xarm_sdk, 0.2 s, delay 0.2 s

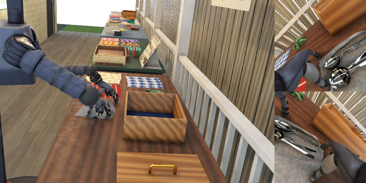R 447 -10 14, 3 0 -100, 96 -29 3, 96, tips 15 -12 123, 24 104 125, 6 106 125, -10 40 66, -22 39 59. L 541 192 13, 2 -1 -100, -98 21 -2, 96, tips 15 12 123, 24 -105 125, 7 -106 125, -10 -40 66, -21 -39 60. Base. Camera 152 -1453 686, 32 89 -33, 95 -31 8
right.set_servo_cartesian([447.1, -9.6, 13.5, 178.5, -0.2, 73.1])
right.set_gripper_position(850)
right.move_thumb(14.7, -11.9, 123.1)
right.move_index(23.8, 104.2, 124.8)
right.move_middle(6.3, 106.4, 125.4)
right.move_ring(-10.1, 40.3, 65.7)
right.move_little(-21.6, 38.9, 59.4)
left.set_servo_cartesian([541.0, 192.1, 13.1, -178.8, -0.1, -102.0])
left.set_gripper_position(850)
left.move_thumb(14.8, 11.8, 123.1)
left.move_index(23.5, -104.7, 124.6)
left.move_middle(6.5, -106.5, 125.0)
left.move_ring(-9.5, -40.3, 66.4)
left.move_little(-21.1, -38.9, 59.5)
base.move(0.0, 0.0, 0.0)

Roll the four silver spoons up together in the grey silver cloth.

right.set_servo_cartesian([450.0, -11.4, 10.4, 178.2, 0.0, 73.0])
right.set_gripper_position(777)
right.move_thumb(15.2, -7.5, 124.5)
right.move_index(24.0, 105.7, 124.7)
right.move_ring(-10.2, 40.6, 65.9)
right.move_little(-20.9, 38.8, 59.1)
left.set_servo_cartesian([544.1, 192.1, 10.6, -178.4, -0.1, -102.0])
left.move_thumb(15.5, 7.7, 124.5)
left.move_index(23.7, -106.1, 124.1)
left.move_middle(6.4, -106.1, 125.0)
left.move_ring(-9.6, -40.9, 65.7)
left.move_little(-20.9, -38.8, 59.5)
base.move(0.1, 0.0, 0.0)
